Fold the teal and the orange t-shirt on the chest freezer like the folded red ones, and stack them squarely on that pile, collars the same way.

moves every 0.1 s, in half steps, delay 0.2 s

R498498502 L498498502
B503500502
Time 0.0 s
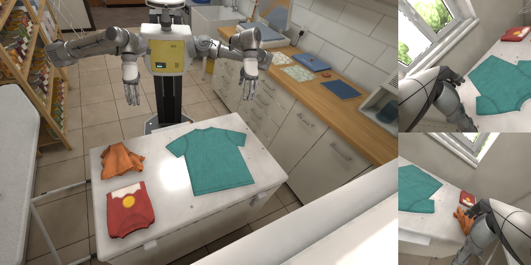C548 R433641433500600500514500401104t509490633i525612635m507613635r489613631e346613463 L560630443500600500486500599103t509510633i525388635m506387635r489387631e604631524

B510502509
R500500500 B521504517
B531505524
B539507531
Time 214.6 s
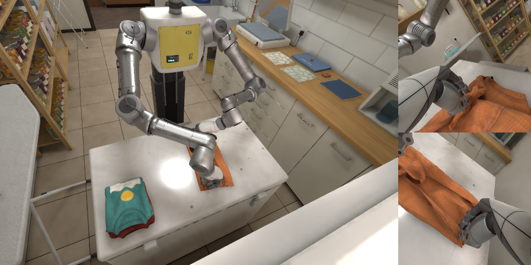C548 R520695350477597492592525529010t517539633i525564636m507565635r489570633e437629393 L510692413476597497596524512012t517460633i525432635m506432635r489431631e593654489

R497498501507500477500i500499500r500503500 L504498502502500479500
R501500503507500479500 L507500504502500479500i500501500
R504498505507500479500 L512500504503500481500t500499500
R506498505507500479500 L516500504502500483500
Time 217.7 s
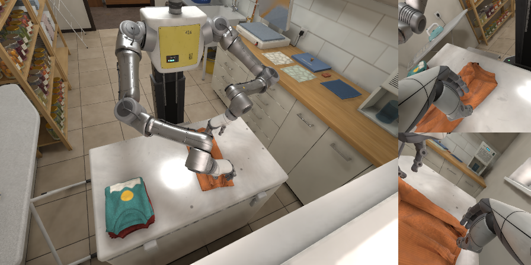C548 R536686356511599504595488529029t515528634i525574635m506573635r489574631e437633395 L533683416510599501599490512030t515473634i525426635m506426635r489426631e603637486

hold
B499499500
B490496500
B476492500
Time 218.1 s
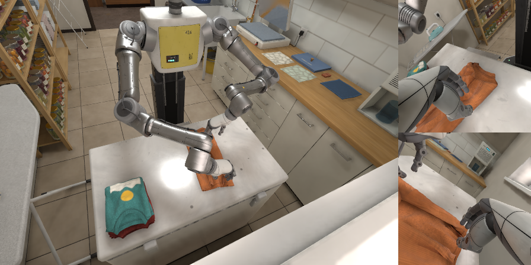C548 R536686355511599504595488529029t515528634i525574635m506573635r489574631e437633395 L533683416510599501599490512030t515473634i525426635m506426635r489426631e603637486

L495496506 B467489501
B469489501
B480493500
L504504493
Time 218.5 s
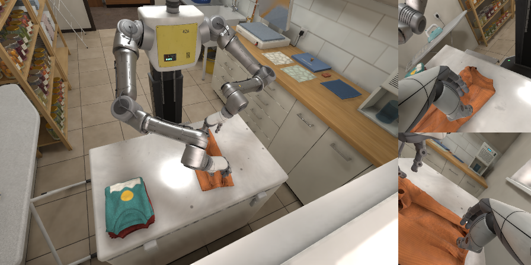C548 R531686362511599504595488530029t515528634i525574635m506573635r489574631e430633401 L527684422510599502599490512030t515473634i525426635m506426635r489426631e597637493

hold
hold
hold
hold
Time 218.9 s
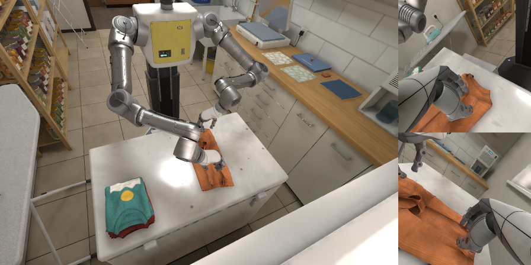C548 R526686366511599504595488530029t515528634i525574635m506573635r489574631e428633405 L523684426510599502599490512030t515472634i525426635m506426635r489426631e593637496

hold
hold
hold
hold
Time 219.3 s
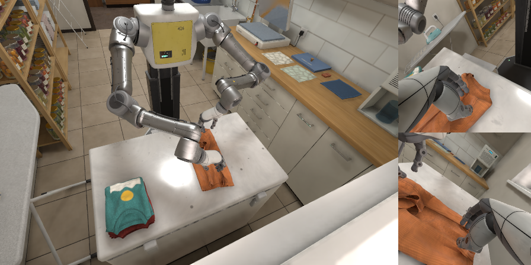C548 R526685366511599503595488530029t515528634i525574635m506573635r489574631e426633405 L523683427510599501599490512030t515472634i525426635m506426635r489426631e593637497

hold
R495496502500506500500t500503500i500497500m500498500r500497500 L505494494500494500500t500497500i500503500m500503500r500503500
R492496498502512501500t500505499i500498500m500499500 L514494485500488500500t501491498i500505499m500502499
R494496495501514503500t501515496i499493498m500496498r500498500 L523494478500484500500t500499500i500501500m500501500r500501500
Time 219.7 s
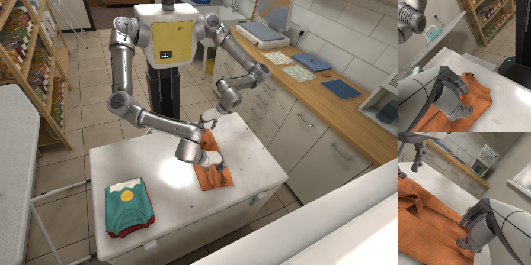C548 R527686366511599504595488530029t515528634i525574635m506573635r489574631e427633405 L523684426510599502599490512030t515472634i525426635m506426635r489426631e593637497

R496496491501516503500t500501500i500499500m500499500 L526492471501480503500t500497500i500502500m500501500r500501500
R494496490501520503500t500505499i500497500m500498500 L531492466501478503500t501488497i499507498m500504499
R491496491501522503500t499493502i500503501m500501501 L532492465499476502500t499500500i500501500m501500500
R491498491501524503500i500501500 L533492463500474500500t499504501i500498501m500500501
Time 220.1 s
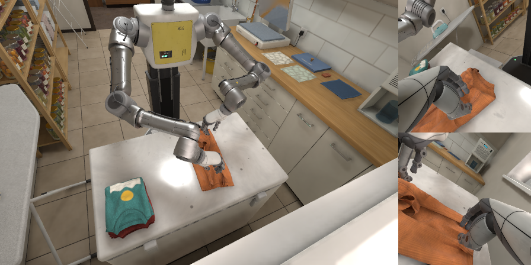C548 R525686364510599504598489519015t517538632i524568634m506570634r489571631e424634405 L528682421509600503597491524023t515469634i525429635m506428635r489428631e594636497

R491498491503526504500 L533492458502472501500m500499501r500499500
R492496489503528504500 L531492453501470503500
R491496486501528503500 L530494450501470503500
R493498487501530503500 L527496451499468502500
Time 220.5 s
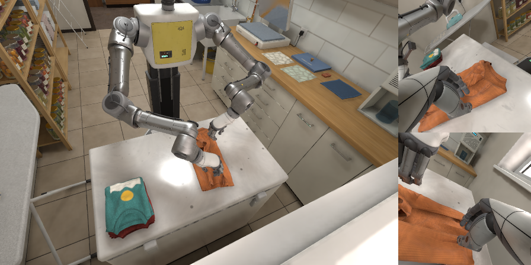C548 R524685362508600504600492501023t515531634i525570635m506571635r489571631e421635405 L535681413507600506590491542022t515468634i524430636m506429636r489429631e594635496

R493498487503530504500 L524496449499466502500
R495498488503530504500 L519496447500466500500
R496498487503530504500 L511498443500466500500
R496500487503528504500 L508498441499466502500
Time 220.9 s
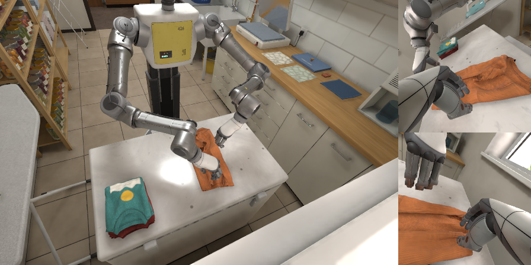C548 R522685358506600504598495479023t515531634i525570635m506571635r489571631e419636405 L541680401502600508577493563023t515469634i524430636m506429635r489428631e592635493

R496500487503528504500 L507500443498466504500
R497500489505528503500 L508502446499466502500
R497500489505526503500 L507502447499466502500
R497502489503524504500 L504504448499468502500
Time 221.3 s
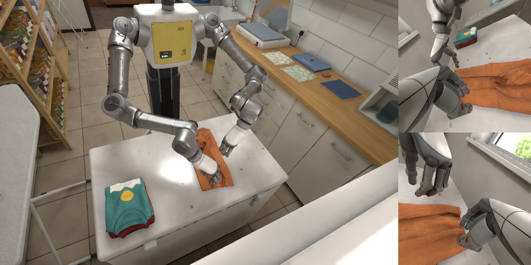C548 R522685355504600506590498457023t515531634i525570635m506571635r489571631e420638406 L544681388498600510559493581023t515469634i524430636m506429635r489428631e587636486

R498504490504524502500 L504506448499468502500
R498504490504524502500 L506508449497470501500
R498504490504524502500 L505508451497470501500
R499502493504522502500 L503508454499472502500
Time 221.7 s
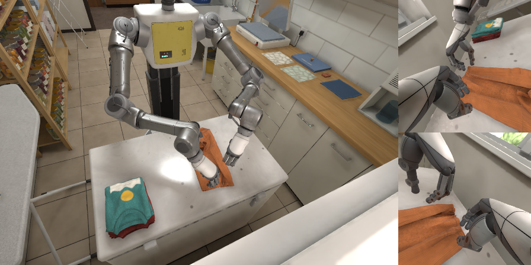C548 R521686353504600508582502443023t515531634i525570635m506571635r489571631e422639407 L545682378494599510540493591023t515469634i524430636m506429635r489428631e580636480

R498504495501518503500e518496500 L503510454498476499500
R500504496501512503500 L501514458498484499500
R502506496500506500500 L498518461
R504506497 L498522465498498499500
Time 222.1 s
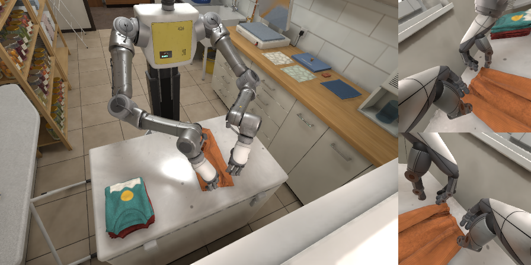C548 R521688350504599511570505428023t515531634i525570635m506571635r489571631e425640408 L547684365490599508517494598023t515469634i524430636m506429635r489428631e573636473

R503506499 L497520471
R502504501 L498514486
hold
hold
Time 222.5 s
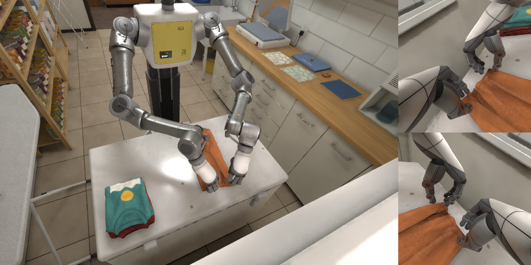C548 R522689349504599511567505426023t515531634i525570635m506571635r489571631e426640408 L547689357490599507514494599023t515469634i524430636m506429635r489428631e564634466

R500496504
hold
hold
R499504502 L497502501
